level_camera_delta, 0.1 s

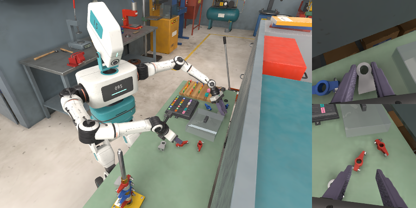R 118 797 768, 48 79 39, 62 1 -78, 58. L 535 897 1138, 44 81 -38, -65 0 -76, 35. Base. Camera 917, 0 58 82, 100 0 0

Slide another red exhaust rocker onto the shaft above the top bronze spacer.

R520528528498496501500 L500501499500500500465 B500500500
